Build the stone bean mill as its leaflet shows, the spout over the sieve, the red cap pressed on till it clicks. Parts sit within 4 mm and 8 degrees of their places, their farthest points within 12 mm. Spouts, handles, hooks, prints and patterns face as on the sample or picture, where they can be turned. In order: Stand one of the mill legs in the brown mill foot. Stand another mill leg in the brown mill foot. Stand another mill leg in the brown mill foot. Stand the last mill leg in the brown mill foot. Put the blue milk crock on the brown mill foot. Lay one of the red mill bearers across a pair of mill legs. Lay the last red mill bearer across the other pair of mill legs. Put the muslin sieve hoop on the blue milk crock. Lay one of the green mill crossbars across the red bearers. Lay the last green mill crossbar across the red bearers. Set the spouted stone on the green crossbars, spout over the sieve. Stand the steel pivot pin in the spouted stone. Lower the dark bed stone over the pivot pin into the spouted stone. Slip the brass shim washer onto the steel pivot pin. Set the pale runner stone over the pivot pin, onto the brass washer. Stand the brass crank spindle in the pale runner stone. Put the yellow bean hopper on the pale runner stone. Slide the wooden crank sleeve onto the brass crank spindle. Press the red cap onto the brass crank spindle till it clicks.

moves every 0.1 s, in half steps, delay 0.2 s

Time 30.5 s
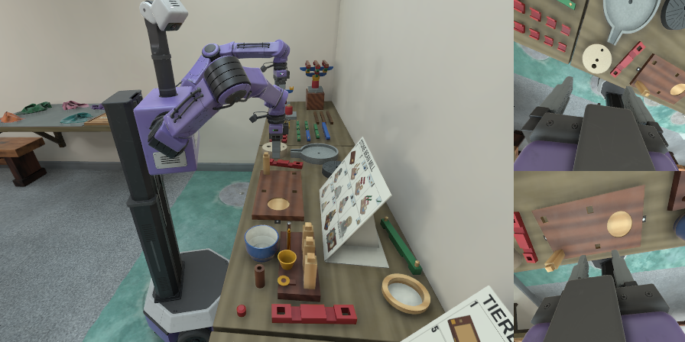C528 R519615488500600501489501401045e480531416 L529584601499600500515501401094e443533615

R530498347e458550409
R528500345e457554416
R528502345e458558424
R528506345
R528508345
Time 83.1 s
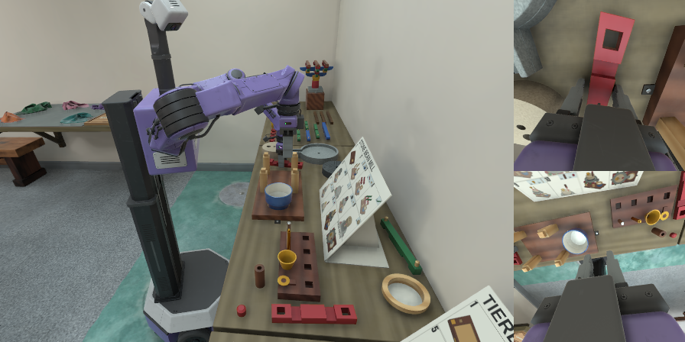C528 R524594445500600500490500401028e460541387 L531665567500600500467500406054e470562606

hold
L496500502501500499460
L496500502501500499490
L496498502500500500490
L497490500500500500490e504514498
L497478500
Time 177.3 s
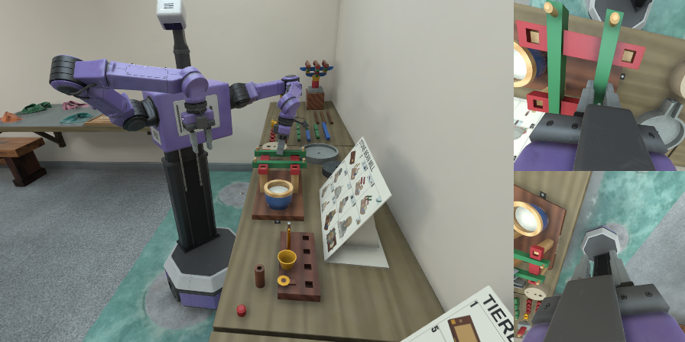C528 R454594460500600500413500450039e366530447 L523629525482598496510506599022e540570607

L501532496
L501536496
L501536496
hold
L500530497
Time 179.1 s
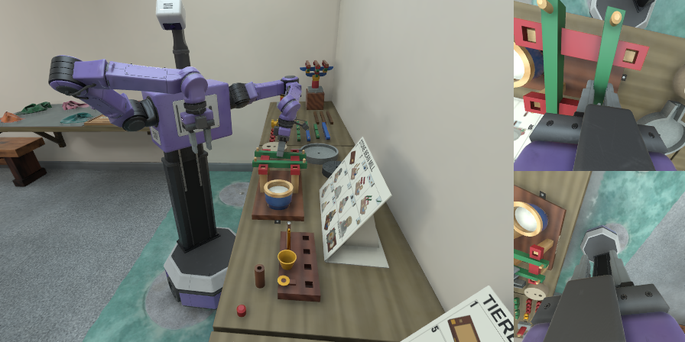C528 R453594460500600500413500450039e366530447 L523631525482598495510507599022e539571608

L499518510
L499520504
L500524500
L501522496
L503522494
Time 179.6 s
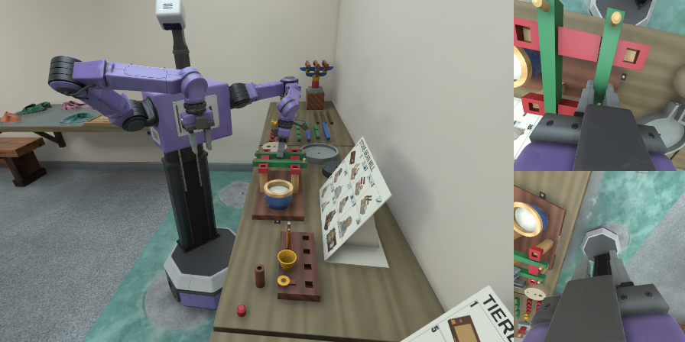C528 R453594460500600500413500450039e366530447 L524632526483598495510507599022e539572610

L501522496
hold
L500514497
L500508497
L500506497
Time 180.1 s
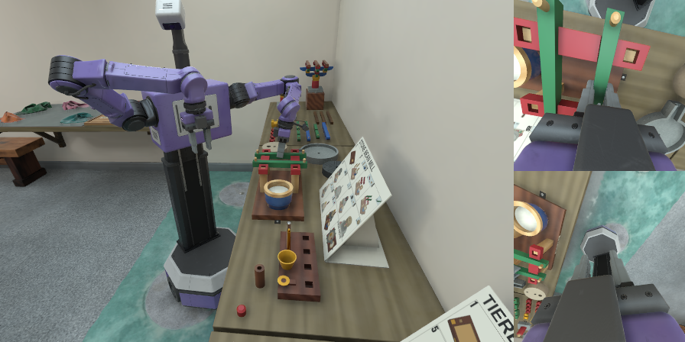C528 R453594460501600500413500450039e367530446 L524633526483598496510506599022e540571608

hold
hold
hold
L498506496500500503510
hold
L498504496
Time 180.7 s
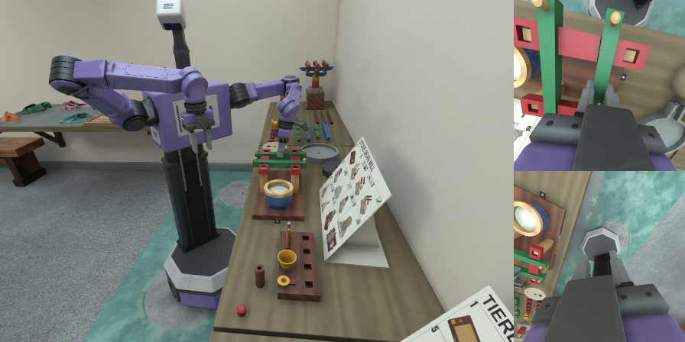C528 R454593460500600500413500450039e366531447 L524633526483598496510506599022e540571608

hold
L497498497
L497494497
L498488496500500497500
L500480497502500491500
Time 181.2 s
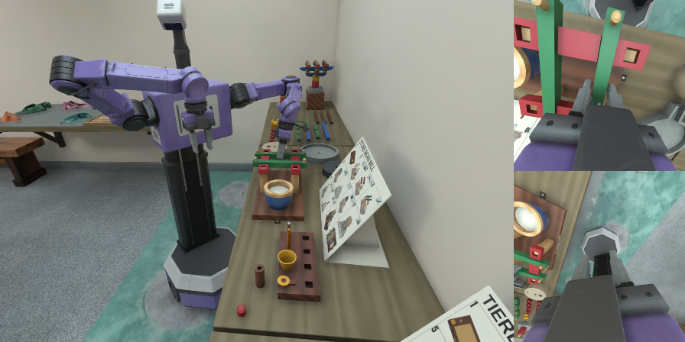C528 R454593460500600500413500450039e366530447 L524633526482598496510506599032e540571608

L500476497505500483500
L498476496504500477500
L498480496506500473500
L498486496504498477500e498516509
L500490497505498483500e494514516
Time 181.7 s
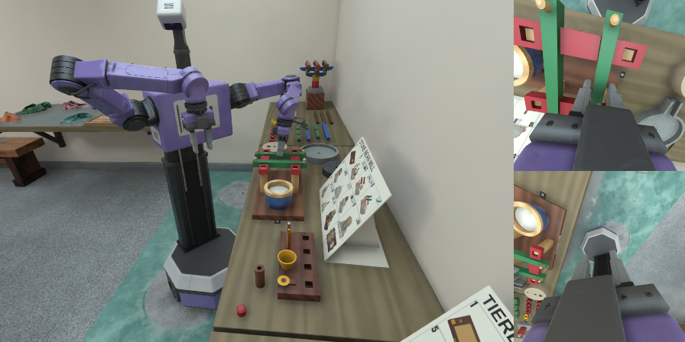C528 R454594460500600500413500450039e366530447 L524630526488599498510504599032e540570607

Le493520520
L500498497503500494500
hold
L497500497
hold
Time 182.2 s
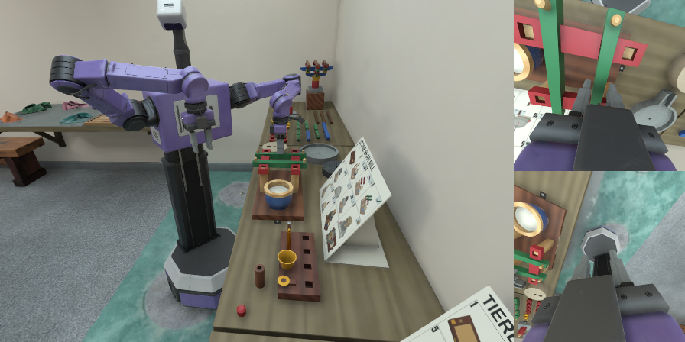C528 R454594460500600500413500450039e366530447 L524628526499600500509500600032e541568604

L497500497500500500468
hold
hold
hold
L498502496
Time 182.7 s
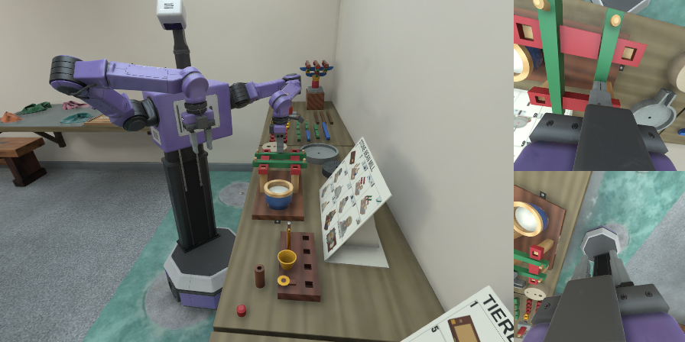C528 R454594460500600500413500450039e366530447 L524627526499600500510500600000e541568604

L498508496
L498514496
L500522497
L501528499
L501530499
L503534500
L503536500
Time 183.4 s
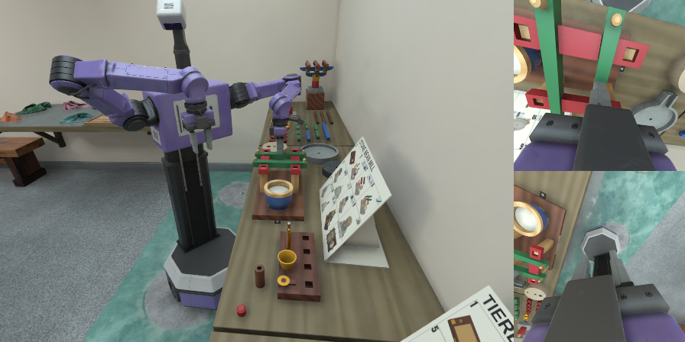C528 R454594460500600500413500450039e366530447 L524629525499600500510500600000e541568603

L503538500
hold
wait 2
L503536500
L501522499
L499508499
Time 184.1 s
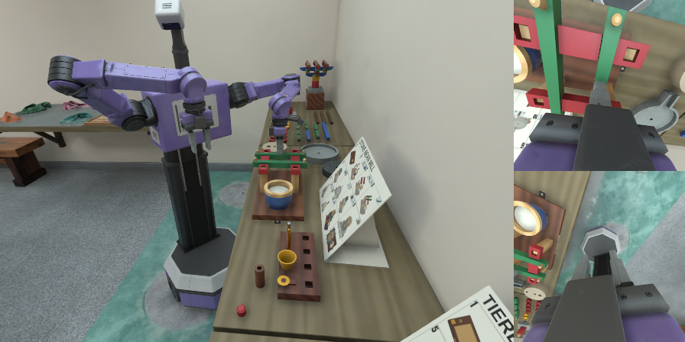C528 R453594460501600500413500450039e366530446 L524630525500600499510501599000e541568604

L499504499
hold
L499504499500500500500
hold
hold
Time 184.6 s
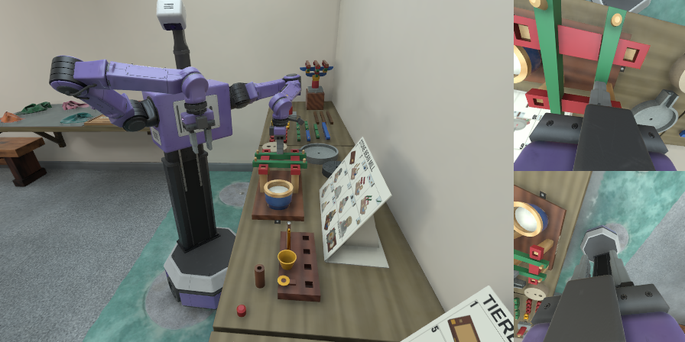C528 R454594460500600500413500450039e366531447 L524629525500600500510500600000e541568604

hold
L499498499
L499488499
L499472499
R497502497 L498458496
L498458496
